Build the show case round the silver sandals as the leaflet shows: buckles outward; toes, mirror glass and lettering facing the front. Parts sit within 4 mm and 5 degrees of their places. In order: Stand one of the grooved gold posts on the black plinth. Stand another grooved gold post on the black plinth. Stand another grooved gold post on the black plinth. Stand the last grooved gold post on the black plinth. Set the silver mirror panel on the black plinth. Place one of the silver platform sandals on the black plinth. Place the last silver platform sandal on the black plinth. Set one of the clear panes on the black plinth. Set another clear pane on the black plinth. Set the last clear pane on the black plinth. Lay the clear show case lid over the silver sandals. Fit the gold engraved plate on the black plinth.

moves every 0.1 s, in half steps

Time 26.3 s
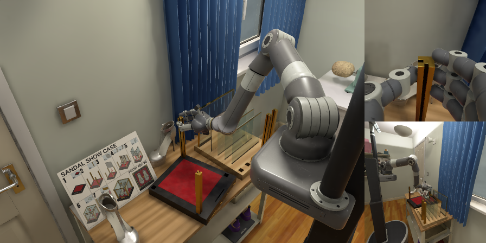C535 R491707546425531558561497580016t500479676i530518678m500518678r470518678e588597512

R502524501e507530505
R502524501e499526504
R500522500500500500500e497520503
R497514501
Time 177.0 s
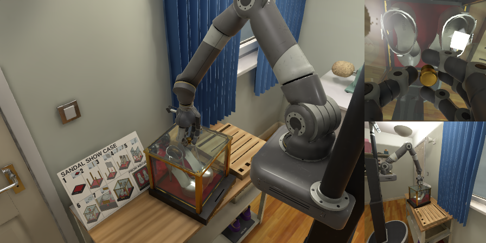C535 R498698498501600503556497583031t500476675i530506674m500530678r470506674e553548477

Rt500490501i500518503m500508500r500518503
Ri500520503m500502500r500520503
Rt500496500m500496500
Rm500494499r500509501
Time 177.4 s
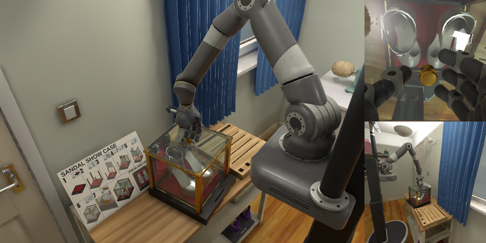C535 R498697498501600503556497583043t500468676i530528678m500534679r470528678e553548477

Ri500504501
Rt500498500
Rm500499500
Rr500501500
hold
Rt500500501
hold
hold
R500502500
Rt500501500
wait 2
R502500501
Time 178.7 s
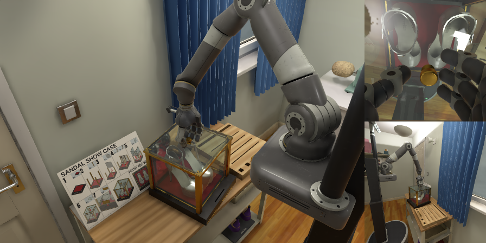C535 R498697498501600503556497583041t500467676i530530678m500531678r470531678e553548477

R503494503
R503480503
R503464503
R501452503e526478486
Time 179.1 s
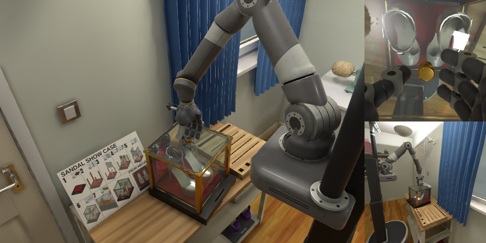C535 R499693499501600504556497583040t500467676i530530678m500531678r470531678e555546475

R502452501
R501466503
R500482500
hold
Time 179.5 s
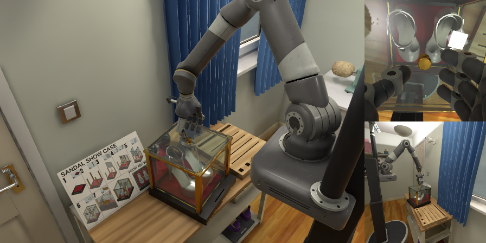C535 R499685499501600504556497583040t500467676i530530678m500531678r470531678e559542472

hold
hold
hold
Rt500497501i500506501m500503501r500505502
Rt500483505i500520503m500517505r500523504
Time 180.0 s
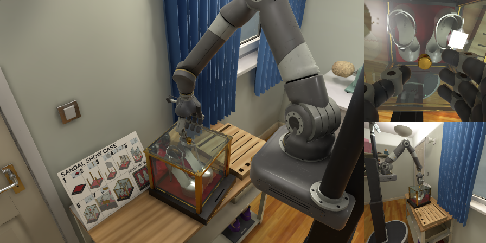C535 R499685499501600503556497583043t500466677i530533679m500532679r470534679e559542472

Rt500461505i500557500m500538505r500556500
Rt500447500i500572489m500545501r500572488
Rt500456495i500564480m500541495r500562480
Rt500474494i500540479m500526495r500540479
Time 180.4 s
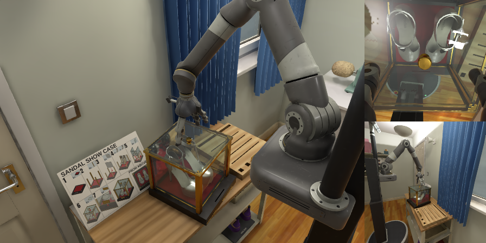C535 R499685499501600503556497583144t500415679i530610668m500583680r470610668e559542472

Rt500487495i500521485r500521485
Ri500510492
Rt500497499
R501500504500502500500t500507499m500491499
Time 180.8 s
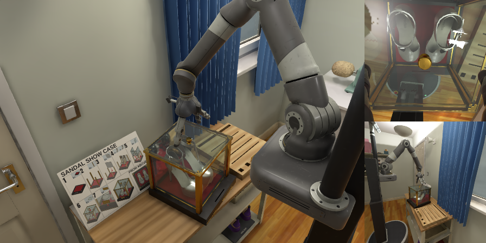C535 R499685499501600504556497582152t500407676i530624658m500591679r470622659e559542472

R505500510t500512500m500487500
R516502527502504505500t500511499m500490499
R533506550505506508500t500509499m500490499
R548506566507510511500t500508500m500489500
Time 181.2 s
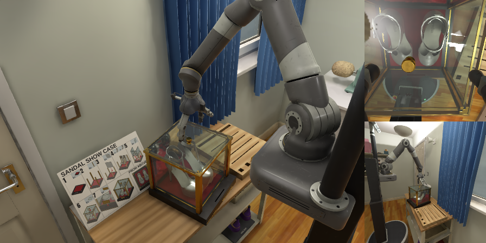C535 R504686507497600506560497580129t500422676i530625657m500574678r470622659e562542474

R556506576508510513500t500507500m500488500e550498516
R565506579510510514500t500507500m500495500e556498516
R573504575512510515500t500507500m500496500e557496512
R577504570512510515500t500507500e556496510
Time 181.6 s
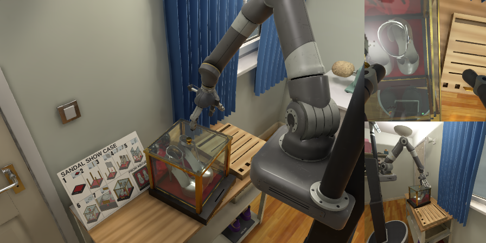C535 R519687524487598514566498575113t500430676i530625657m500566678r470622659e574541477

R579508563512508515500t500501501i500499501m500490501r500501499
R583512560513506516500t500499500i500500499m500499500r500502498
R587516553513506516500t500502499
R590520545514506514500t500508500i500499501m500490500r500501499
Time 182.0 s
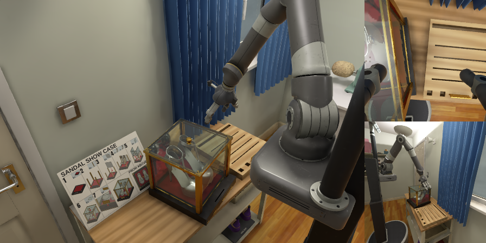C535 R537690538477594524570499571108t500432676i530621660m500563678r470621660e587542480

R591526535515506512500t500503499i500503497m500501499r500503497
R592534529517504512500i500505496m500503500r500505496
R592542523515504512500
R591550514513504511500i500503497m500503500r500503497e538534531
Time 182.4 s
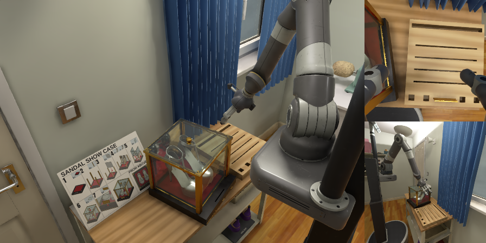C535 R558699544469588535572498569106t500434676i530624657m500563678r470624657e598546484

R587558506514502509500i500501499e534542536
R579564499514502509500e539554540
R575570493514502509500
R572576488512502507500
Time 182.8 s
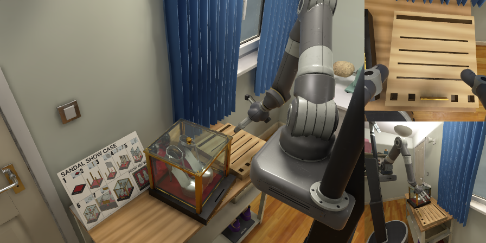C535 R575713543463582544573496568107t500434676i530625657m500564678r470625657e608558492

R566580483511500506500
R558584481511500506500
R555586477511502504500
R551588476509500503500e551598525
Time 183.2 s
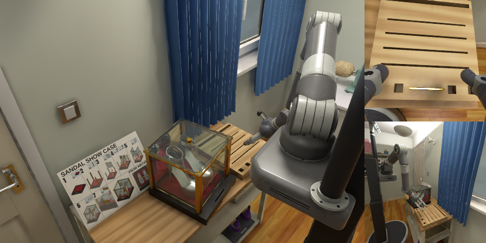C535 R588732539460577550573493568107t500434676i530625657m500564678r470625657e622578500

R546588474508500503500e547600517
R539586474508500503500e548598509
R534578476508500503500e544592501
R528558481e533568497
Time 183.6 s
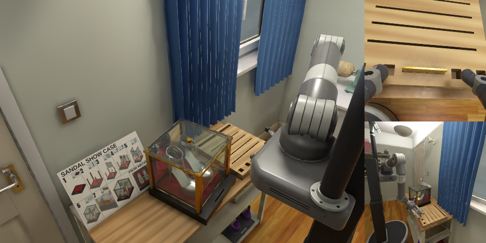C535 R596749534458573554573491568107t500434676i530625657m500564678r470625657e632600502

R516534487502502501500e518536498
R506514496
R501506498500500500500
R500500500
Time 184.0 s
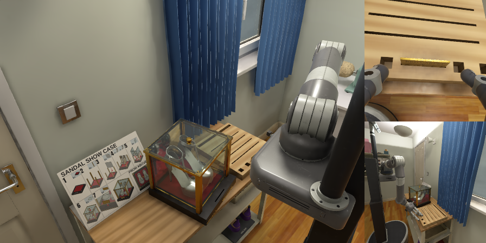C535 R598754533458573554573491568107t500434676i530625657m500564678r470625657e635605502

hold
hold
R497504503t500502500i500499501m500498500
R495510509t500506500i500496503m500492500r500496503
R490518516t500502500i500499500m500498500r500500501
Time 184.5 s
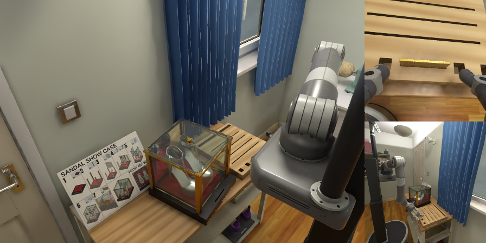C535 R597755534458573554573491568100t500437676i530622659m500560678r470622659e634606502

R485526522t500499500i500501499m500501500r500501499
R484528522t500498500
R485524518
R490516511
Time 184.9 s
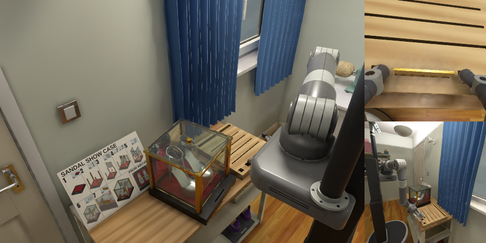C535 R594761539458573554573491568104t500435676i530625657m500562678r470624657e632612504

R496508505t500505500m500496500
R499502502t500512500m500489500
R499502502t500505500i500499501m500496500r500499501
Rt500501500i500501500m500498500r500501500
